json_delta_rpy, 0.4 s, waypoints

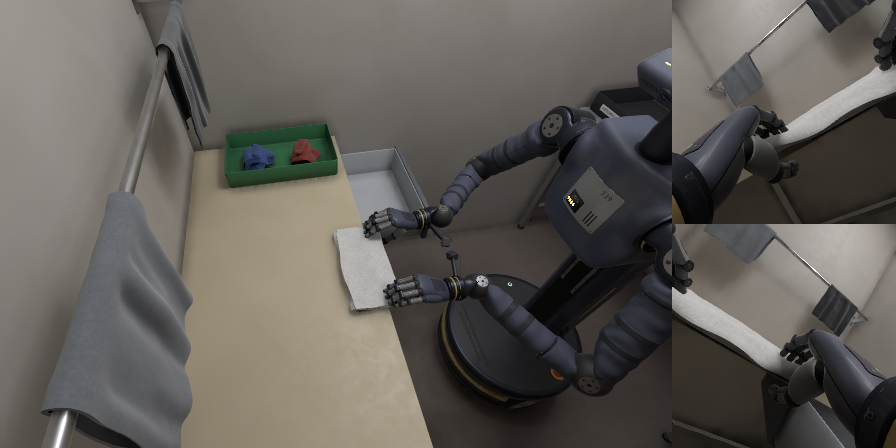R 601 -138 795, 81 10 -57, 57 3 82, 49, tips 15 16 124, 21 82 126, 4 80 126, -13 79 122, -27 75 109. L 591 61 796, 82 -2 -57, -57 -3 -82, 46, tips 15 -17 124, 21 -79 125, 4 -79 125, -13 -77 122, -28 -78 109. Base. Camera 814 494 1636, -10 -64 -76, -99 15 0

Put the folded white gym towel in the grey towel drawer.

{"right": {"position": {"x": 3.8, "y": -0.1, "z": 4.3}, "grip": 0.37, "thumb": {"thumb_x": 0.1, "thumb_y": 6.3, "thumb_z": 0.0}, "index": {"index_x": 0.0, "index_y": -8.1, "index_z": 0.0}, "middle": {"middle_x": 0.0, "middle_y": -8.9, "middle_z": 0.1}, "ring": {"ring_x": 0.0, "ring_y": -8.8, "ring_z": 0.1}, "little": {"little_x": 0.0, "little_y": -8.2, "little_z": 0.0}}, "left": {"position": {"x": 3.6, "y": 0.5, "z": 4.6}, "rotation": {"roll": 0.1, "pitch": -0.1, "yaw": 0.1}, "grip": 0.36, "thumb": {"thumb_x": 0.0, "thumb_y": -4.7, "thumb_z": 0.0}, "index": {"index_x": 0.0, "index_y": 7.8, "index_z": 0.1}, "middle": {"middle_x": 0.0, "middle_y": 7.8, "middle_z": 0.0}, "ring": {"ring_x": 0.0, "ring_y": 9.0, "ring_z": 0.1}, "little": {"little_x": 0.0, "little_y": 8.2, "little_z": 0.0}}, "base": {"forward": -0.5, "left": 0.0, "turn_left": 0.0}}
